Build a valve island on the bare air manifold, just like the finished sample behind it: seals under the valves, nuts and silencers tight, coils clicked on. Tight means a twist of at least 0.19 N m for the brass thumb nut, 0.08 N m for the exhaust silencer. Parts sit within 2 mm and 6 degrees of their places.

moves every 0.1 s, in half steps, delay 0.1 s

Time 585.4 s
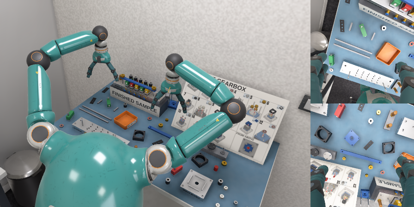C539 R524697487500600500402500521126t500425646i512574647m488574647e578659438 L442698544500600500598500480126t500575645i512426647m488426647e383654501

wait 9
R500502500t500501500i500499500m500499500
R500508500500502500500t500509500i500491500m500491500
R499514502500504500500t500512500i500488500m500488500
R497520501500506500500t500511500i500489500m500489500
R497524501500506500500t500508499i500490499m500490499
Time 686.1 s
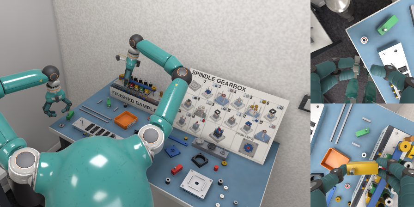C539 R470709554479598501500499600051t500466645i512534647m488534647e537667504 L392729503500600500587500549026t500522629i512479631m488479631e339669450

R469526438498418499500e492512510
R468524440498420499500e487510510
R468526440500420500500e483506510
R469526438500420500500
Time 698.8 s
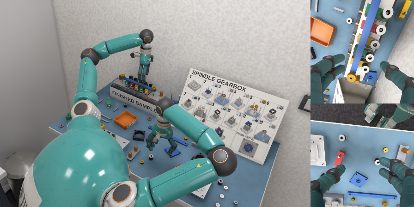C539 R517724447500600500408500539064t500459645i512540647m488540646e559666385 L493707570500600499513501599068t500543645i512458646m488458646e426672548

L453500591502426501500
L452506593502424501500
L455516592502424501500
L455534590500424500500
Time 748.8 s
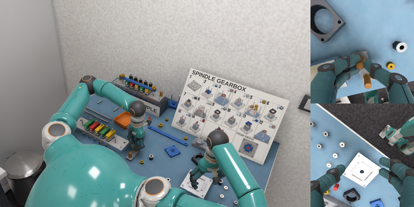C539 R559724407500600500401500486064t500459645i512540647m488540646e577678334 L489747471500600500562500422004t500510645i512488646m488489647e430692515

L491432516501488498500
L481440536500472500500m500507497
L467454562500452500500
L451468584500434500500t500492497e410474503
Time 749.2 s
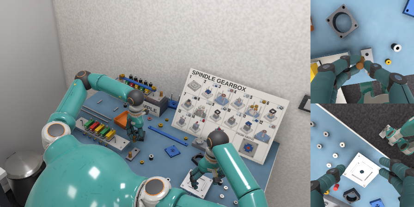C539 R560724407500600500401500486064t500459645i512540647m488540646e577678334 L487734476500600500573500432004t500510645i512489646m488489647e425685515

L439476594500424500500i500506498m500507497
L429482590500420500500
L420486586500418500500m500508497
L413490582500418500500
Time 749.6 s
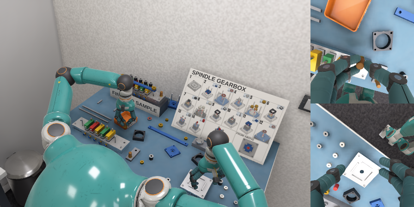C539 R560724407500600500401500486064t500459645i512540647m488540646e577678334 L470729498501600500600499490004t500510645i512489646m488489646e398681514

L406492572500420500500t500491496
L402492562499420502500
L397494552499420502500i500506497
L392494543500420500500
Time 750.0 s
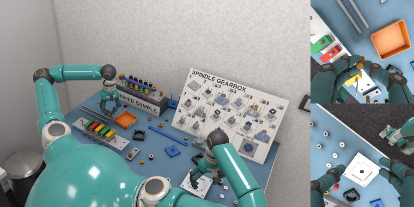C539 R559724407500600500401500486064t500459645i512540647m488540646e577678334 L452727510500600500591500542004t500510645i512489646m488489646e381681509

L394494533500424500500i500507497m500509497
L408496521500436500500
L415500513499440502500t500490496
L417502508499442502500
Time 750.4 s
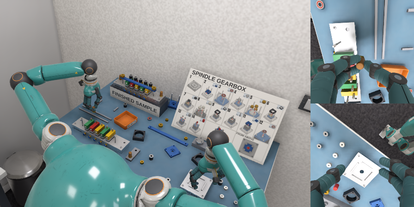C539 R559724407500600500401500486064t500459645i512540647m488540646e577678334 L428726517501600500552499586004t500510645i512489646m488489647e358679493

L423510504499448502500
L436520503500458500500
L459536501500470500500
L480552501
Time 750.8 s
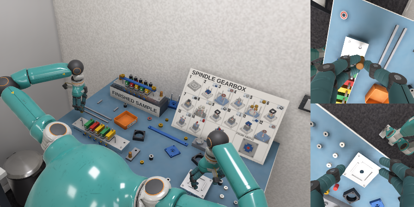C539 R559724407500600500401500486064t500459645i512540647m488540646e577678334 L415731517501600500522500598004t500510645i512489646m488489647e349677482

L494546500499496502500
L500524500
L500506500
hold
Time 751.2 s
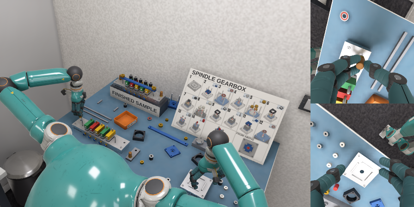C539 R559724407500600500401500486064t500459645i512540647m488540646e577678334 L414737517500600500520500598004t500510645i512489646m488489647e349677482

hold
L500502500
L500506500
L501510498
L501512498
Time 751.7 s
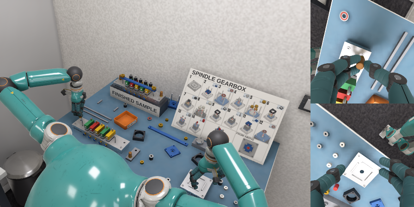C539 R559724407500600500401500486064t500459645i512540647m488540646e577678334 L414738517500600500520500598004t500510645i512489646m488489647e349677482

L500512500
L500512500e497508501
L500510500
L500508500
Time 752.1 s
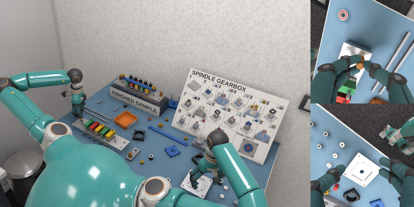C539 R559724407500600500401500486064t500459645i512540647m488540646e577678335 L414741517500600500520500598004t500510645i512489646m488489647e348679482

L500508500
L501508498
L500508500
L500508500
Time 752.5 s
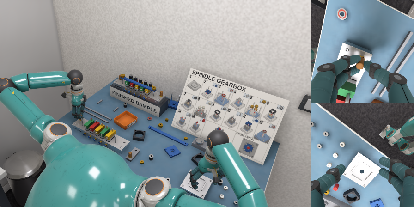C539 R559724407500600500401500486064t500459645i512540647m488540646e577678334 L414742517500600500520500598004t500510645i512489646m488489647e348679482

L500508500
L500500500
hold
hold
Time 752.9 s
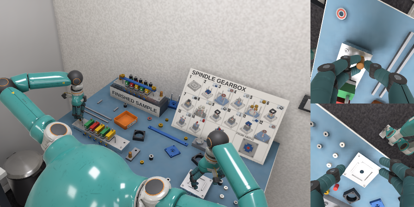C539 R559724407500600500401500486064t500459645i512540647m488540646e577678334 L414743517500600500520500598003t500510645i512489646m488490646e349679482

L501500498
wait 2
R470504522500506500500t500504500i500496500m500496500
R434508547500512500500t500512500i500488500m500488500
R412512564500518500500t500512500i500488500m500488500
R403514571500520500500t500512500i500488500m500488500
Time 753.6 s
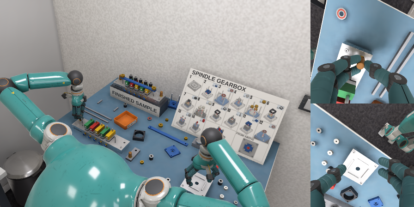C539 R553725412500600500400500490056t500463646i512536647m488536647e581677343 L414743517500600500520500598003t500511646i512490646m488491646e349679482

R395516574500520500500t500512500i500488500m500488500e529486669
R395514574501520503500t500504499i500497499m500497499
R395512574502522501500t500513496i500490497m500490497
R394514576501522503500t500502500i500498500m500498500
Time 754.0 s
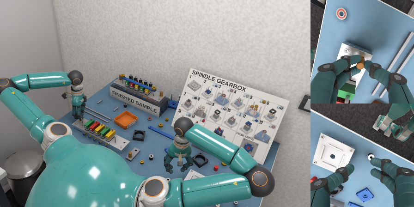C539 R528728429500600500400500507029t500477645i512523646m488523646e586674388 L414743517500600500520500598003t500511646i512490646m488491646e349679482

R393514578501522503500t500511497i500492498m500492498e446488657 Lt500491496i500505498m500506497
R394514576502522501500t500498502i500500502m500501502e432482638 Lt500490495i500506498m500507497
R394514576502520501500t500504499i500497499m500497499e419486627
R395516574501520503500t500512495i500490497m500490497e410490611
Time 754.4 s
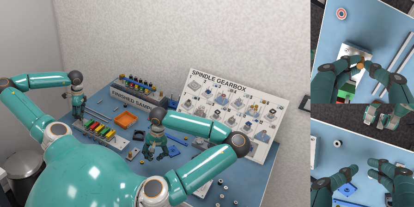C539 R504731445501600500403501522017t500484644i512518646m488518646e571671420 L414743517500600500520500598003t500511645i512489646m488491646e349678482

R406516568501520503500t500497502i500501501m500500501e417498589
R421516557502516501500t500493503e427504570
R448524539502510501500e451512547
R471534523502506501500t500496501e476516527
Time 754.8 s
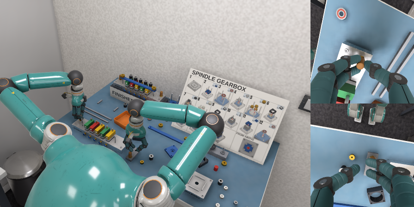C539 R487735457500600499406501534014t500484645i512516646m488516646e558671433 L414743517500600500520500598003t500511645i512490646m488491646e349679482

R492526510e494512510
hold
hold
hold
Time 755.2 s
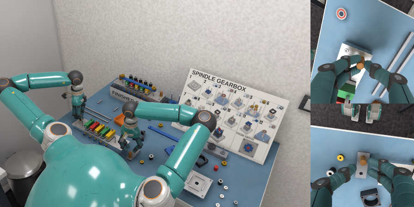C539 R483740460500600500407500536020t500481646i512518647m488518647e554673437 L414743517500600500520500598003t500511645i512490646m488491646e349679482

R500516500
R502530501
R502536501
R502532501502500501500
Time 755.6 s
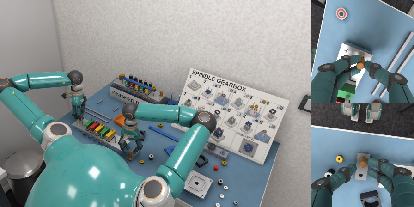C539 R483744461500600500407500536020t500481646i512518647m488518647e554676438 L414743517500600500520500598003t500511645i512490646m488491646e349679482

R500520500
hold
hold
hold
Rt500505500i500495500m500495500
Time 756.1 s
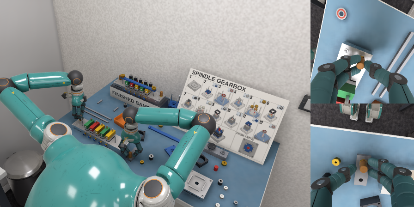C539 R483747461500600501407500536020t500481646i512518647m488518647e555678439 L414743517500600500520500598003t500511645i512490646m488491646e349679482

hold
Rt500505500i500494500m500495500
Rt500505500i500494500m500494500
Rt500505500i500494500m500495500
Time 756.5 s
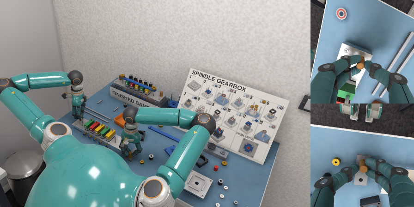C539 R483747461500600501407500536010t500486646i512513647m488513647e555678439 L414743517500600500520500598003t500511645i512490646m488491646e349679482

Rt500505500i500494500m500494500
Rt500502499i500498499m500498499
Rt500506497i500495497m500495497
Rt500510495i500492496m500493496
Rt500511494m500492496
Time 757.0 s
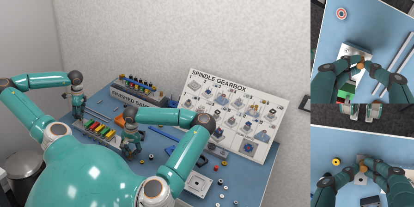C539 R483747461500600501407500536006t500488646i512511647m488510647e555678439 L414743517500600500520500598003t500511645i512490646m488491646e349679482

R500484500t500511495i500491496m500492497
R499454504500502500500
R493438517500506500500
R483444536500510500500e477470504
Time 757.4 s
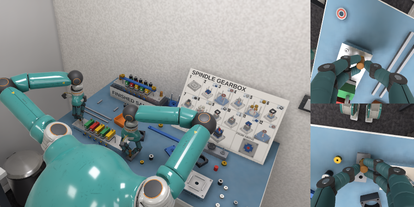C539 R483741462500600501407500538004t500489645i512510647m488510646e554674438 L414743517500600500520500598003t500511645i512490646m488491646e349679482

R475452557498516499500e459476516
R467456571498520499500e448480522
R469470567499520502500e450490523
R478494549502514501500
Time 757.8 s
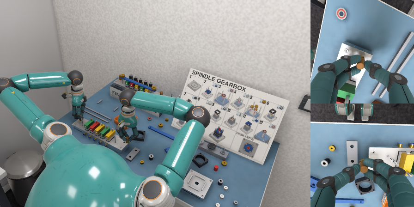C539 R477731474500600500413500549004t500489645i512510647m488509646e544670442 L414743517500600500520500598003t500511645i512490646m488491646e349678482

R489520528502508501500
R496540511
R499540502
R500522500
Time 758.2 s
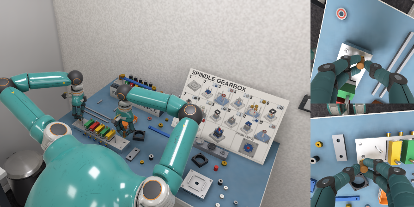C539 R475736480500600500415500553004t500489645i512510647m488509646e542673444 L414743517500600500520500598003t500511645i512490646m488491646e349678482

hold
hold
hold
R501502498
R500506500
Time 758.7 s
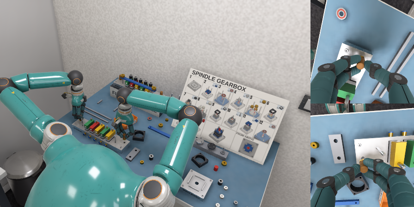C539 R475737480499600500415499553004t500489645i512510647m488509646e542674445 L414743517500600500520500598003t500511645i512490646m488491646e349678482

R500510500
R500512500
R500512500
R500512500
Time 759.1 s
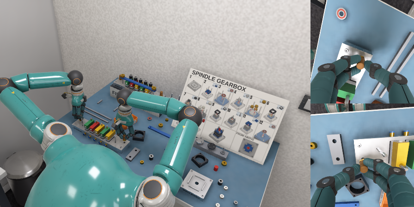C539 R475740480499600500415499553004t500489645i512510647m488509646e542675445 L414743517500600500520500598003t500511645i512490646m488491646e349678482

R500510500
R500510500
R500508500
R500508500
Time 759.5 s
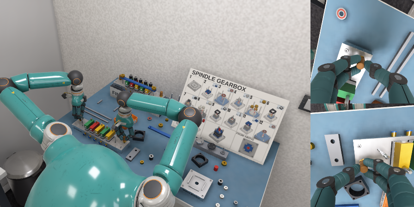C539 R475742480499600500415499553004t500489645i512510647m488509646e542676445 L414743517500600500520500598003t500511645i512490646m488491646e349678482

R500508500
R500508500
R500508500
R500498500 L500500500
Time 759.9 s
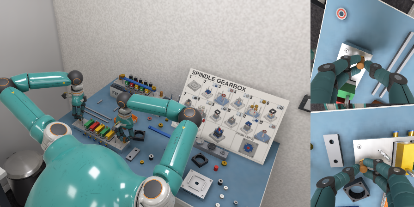C539 R475743480500600500415500553003t500489645i512510646m488508646e542677446 L414743517500600500520500598003t500511645i512490646m488491646e349678482

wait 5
R499500502 Lt500493497i500504498m500505498
Lt500492497
R501500503500508500500 L500500500500508500500
R501500503500548500500 L503500499500548500500
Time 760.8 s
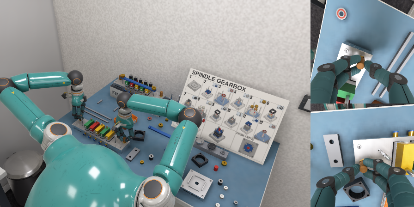C539 R475743480499600500416499554003t500489645i512510646m488508646e542677446 L414743517500600500521500598004t500511645i512489646m488490646e349678482

R499500502500590500500 L503500499500592500500
R499500502500610500500e491474494 L503500497500612500500
R499500502500616500500 L503500497500618500500t500491496i500506498m500506498
R499500502500616500500 L501500496501618498500t500489495i500507497m500507497
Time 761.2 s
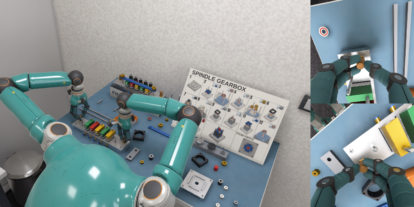C539 R475743479500600500475500597003t500488645i512509646m488508646e541673445 L414743517500600500583501556004t500511645i512489646m488490646e349678483

R499500502500616500500e490474494 L501500496501618498500i500508497m500508497
R499500502500616500500 L500500496502618501500t500489495
R499500502502616501500t500512495 L500500496502616501500
R499500502502616501500e487468490 L499500497500616500500
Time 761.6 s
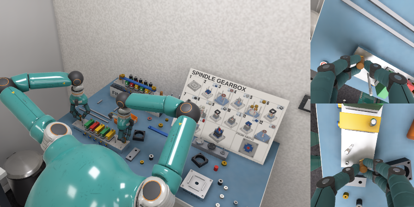C539 R474743479500600500556500583003t500488645i512509646m488508646e538668443 L415743516499600500596501472003t500510645i512489646m488491646e349678482

R499500502500608500500t500509496i500494497m500495498 L499500497500608500500t500492497i500506498m500506498
R501500503500570500500t500503499i500498499m500498499 L498500499501570498500t500497499i500502499m500502499
Rt500499500i500501500m500501500 L497500501t500501500i500499500m500499500
R503500503500504500500t500498500i500502500m500502500 L499500502500504500500t500502500i500498500m500498500
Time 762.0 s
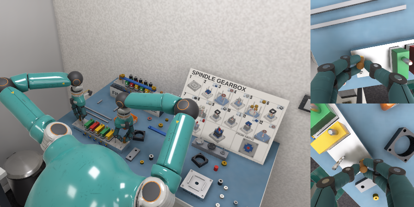C539 R474743480500600500590500544005t500487645i512510646m488509646e536664442 L414743516500600500569500428005t500511646i512489646m488490646e348678481

R501500503500492500500t500497500i500504500m500503500 L499500502499492502500t500503500i500497500m500497500
R499500502500452500500t500497500i500504500m500504500 L501500503500452500500t500503500i500496500m500496500e500508504
R499500502500410500500 L501500503500408500500
R502500501500390500500e512526507 L501500503500388500500t500502500i500499500m500497500
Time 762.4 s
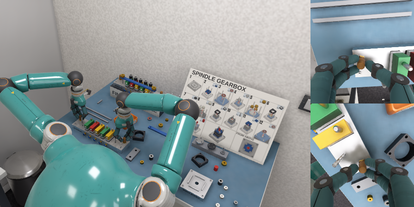C539 R474743480500600500570500571013t500483646i512514646m488512646e538667443 L414743516500600500589500455012t500515646i512485646m488486646e348679482

R503500499500386500500i500501500m500503500 L500502500498384499500i500501500
R501500498501386498500i500501500e508524507 L499500502498382499500i500500501
R500502500501384498500i500501500 L499500502500380500500t500501500
R500502500500386500500e507520505 L499500502500382500500
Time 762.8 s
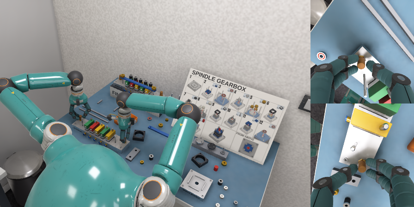C539 R474743480500600500493500600015t500483646i512515646m488515646e540672445 L414743517500600500592500540014t500516646i512485647m488485646e348678482

R502500501500386500500t500505500i500496501m500497501 L499500502500384500500t500495500i500504500m500504500
R502498501501386498500m500496501 L499500502497382501500i500505500
R500500500501394498500t500506500i500495500m500496500 L499500502497392501500t500494500i500505500m500505500
R500502500500434500500t500500499i500494499m500494499 L499500502500432500500t500500499i500505500m500505500
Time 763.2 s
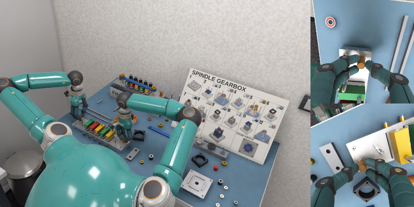C539 R475743480500600500422500562009t500486646i512512647m488512647e542677446 L414743517500600499531501595007t500513646i512488647m488488646e349678482

R500500500500484500500t500499499i500493499m500494499e500500500 L499500502500482500500i500500499m500505500
R500500500500542500500i500499499m500495500 L502500501500544500500t500498499i500501499m500501500
R501500498500588500500t500503499i500498499m500500499e493476495 L502500501500592500500t500493498i500504498m500502498
R501500498499610502500t500509497i500496498m500498498 L503500499502612501500t500489496i500508497m500505497
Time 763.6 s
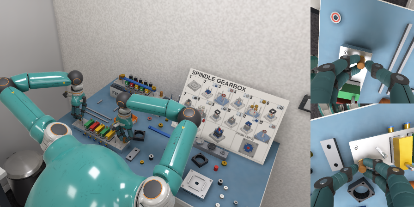C539 R474743480500600500438500578007t500485645i512509647m488509647e541676445 L414743517500600499553501585006t500512645i512488647m488490647e349678482

R500500500500614500500t500512496i500492497m500494497 L503500499503616499500t500487495i500512496m500508496e499508502
R498500499500616500500t500512495i500491496m500491496e490474494 L501500496500618500500
R497500501500616500500 L501500496500618500500m500508497
R497500501499614502500i500491496 L499500497500618500500
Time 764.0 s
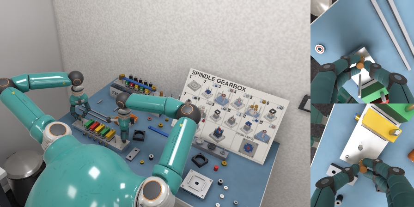C539 R474743480500600500518500598004t500488645i512509646m488508646e539671444 L415743517500600500599500515003t500510645i512489647m488491646e349679483

R497500501499614502500e488472493 L499500497500618500500
R499498504500614500500m500493497 L499500497500616500500
R499500504500606500500 L499500497501608498500t500492497i500508497m500506498
R499498502502566501500t500507497i500495498m500496498 L498500499501568498500t500497499i500503499m500502499
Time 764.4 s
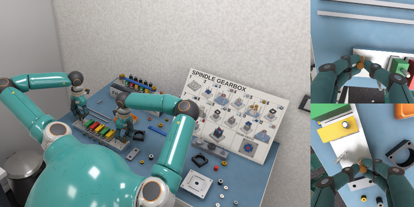C539 R474744480500600500580500561004t500488645i512508646m488508646e537666443 L414743516499600500582500443003t500510645i512489647m488491646e349679482

R501498503502524501500t500500499i500502499m500503500 L499500502500526500500t500501500i500499500m500499500
Rt500496500i500507500m500507501 Lt500502500i500498500m500498500
R501500503500492500500t500496500i500508500m500508501 L499500502500492500500t500503500i500497500m500496500
R502500501500452500500t500496501m500507501e504506501 L501500503500450500500t500504500i500496500m500496500
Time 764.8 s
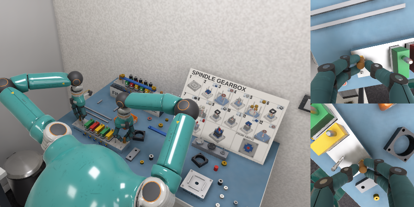C539 R474743480500600501590500544010t500485645i512512646m488512646e537665443 L414743516500600500569500428007t500513646i512487647m488489646e348679482

R500500500498410499500t500498500m500503500 L501502503500408500500i500496500m500496500
R501500498500390500500i500501500 L501500503498388499500i500498500m500498500
R501502498500386500500m500499500e512526507 L501500503498384499500
R502500501501386498500t500501500i500499500 L499500502499382502500t500501500m500499500
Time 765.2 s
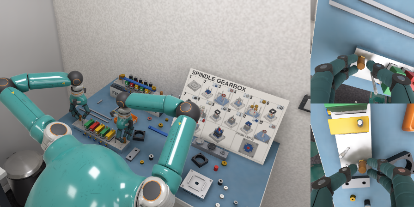C539 R474743480499600500545500589017t500482645i512517646m488517647e539668444 L414743517500600500599500486014t500516646i512484647m488485646e348678482

R500500500501386498500 L499500502499382502500
R500502500500386500500e510528506 L499500502500384500500
R502500501500386500500t500503500i500497500m500496500 L499500502500384500500t500495500i500505500m500504501
R502500501500386500500t500504500i500496500m500495500e507522505 L497500501500384500500i500506500
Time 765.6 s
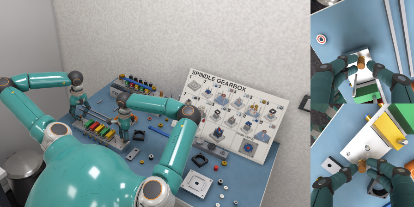C539 R474743480499600500452500588015t500483645i512515646m488515647e541675445 L414743517500600500567500574014t500516646i512485647m488485647e349678482

R500500500501394498500t500504500i500496500m500495500 L497500501500392500500t500494500i500506500m500505500
R500500500501434498500t500499500i500496500m500495500 L499500502500432500500t500499500i500506500m500507500
R501500498500484500500i500496500m500495500 L499500502500482500500i500501499m500507499
R500500500500542500500i500496500m500495500 L502500501500544500500t500496498i500503498m500503498
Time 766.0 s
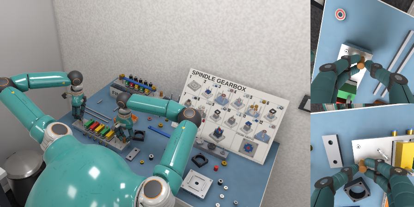C539 R475743480500600500417499555009t500484645i512511646m488510647e542678446 L414743517500600500523500597006t500513646i512489648m488490648e349678482

R500500500500590500500t500501500i500501500m500499500e493480497 L504500500500592500500t500491496i500506497m500505497
R500500500500612500500t500505499i500498499m500496498 L503500499500614500500t500487494i500510496m500507496e500508504
R501500498499612502500t500509496i500495497m500493496e494474493 L503500499500616500500t500487495i500512496m500508497
R499500497499612502500t500512495i500491496m500491496 L501500496500616500500
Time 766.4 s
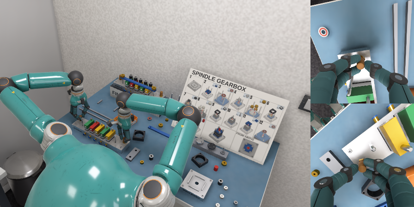C539 R475744480500600500475500597005t500486645i512510646m488507646e541674445 L414743517500600500583501555003t500511645i512489647m488491646e349679483

R496498499500614500500m500493497e490470492 L501500496501618498500
R496500500500614500500 L501500496501616498500t500489495i500511495m500508496
R497498501499614502500 L499500497500616500500
R497498503501614503500e486470492 L499500497502616501500
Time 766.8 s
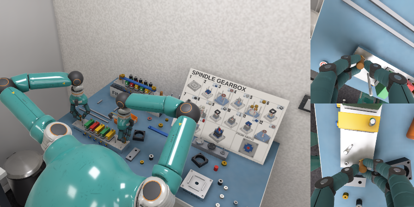C539 R474744480500600500556500583003t500487644i512509646m488506646e539669444 L414743516500600499596500472003t500510645i512490647m488491646e349678482

R497500503500608500500 L499500497501610498500
R497498503500568500500 L499498497501570498500
L500498500500526500500
R499498502502504501500 Lt500491496i500510496m500507497
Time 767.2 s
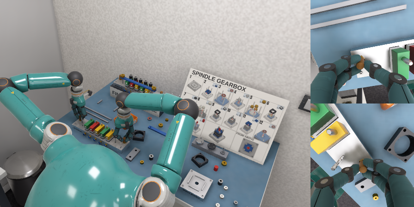C539 R474744480500600499590500544003t500487644i512509646m488506646e536665443 L414743516500600500569500427003t500510645i512489647m488491646e348678482

Lt500493497i500509497m500505498
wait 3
Rt500505499i500496499m500497499 Lt500496498i500505498m500503499
Rt500501500i500499500m500499500 L499500502t500499500i500501500m500501500
R500498504t500499500i500501500m500502500 Lt500501500i500498500m500498500
Rt500497500i500503500m500503500 Lt500503500i500497500m500497500
